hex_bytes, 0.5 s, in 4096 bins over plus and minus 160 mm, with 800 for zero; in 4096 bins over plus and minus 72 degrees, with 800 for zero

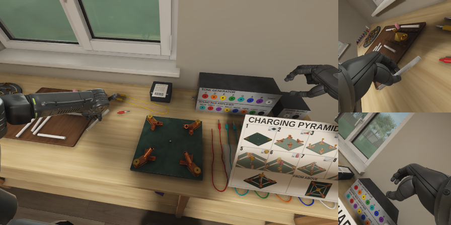R 349 259 335, -19 76 62, -22 -64 73, 28, tips 13 19 105, 20 59 105, 5 60 105, -8 34 55, -18 33 50. L -350 558 460, -1 100 0, 90 0 -44, 8, tips 12 -29 104, 20 -49 105, 5 -49 105, -8 -35 48, -18 -34 44. Base. Head 8 48. Camera 630, 0 74 67, 100 0 0

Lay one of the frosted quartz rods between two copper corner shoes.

7FC7FD7FE800800800A69800800800800800800800800800800800800800800800AF7C4A783800800A46FFF800800800800800800800800800800800800800800800800800800800800
